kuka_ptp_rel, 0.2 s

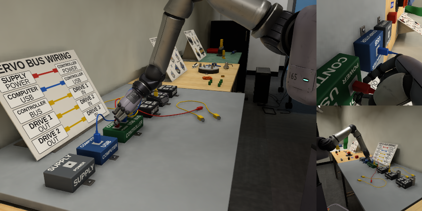R joints 125 16 -20 104 -63 44 -26, 537 -301 883, 53 -33 -78, 49 87 -3, 10, tips 13 24 104, 13 55 105, 5 38 54, -8 36 48. Torso joints 792. Base. Camera 560 538 1209, -18 -93 -31, -98 19 0

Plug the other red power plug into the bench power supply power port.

PTP_REL {A1 0.89, A2 -0.30, A3 -0.23, A4 1.08, A5 0.16, A6 0.05, A7 -0.24}
GRIP(13.4)
SET_middle({middle_x 0.0, middle_y -0.8, middle_z 2.8})
SET_ring({ring_x 0.0, ring_y -0.8, ring_z 3.3})
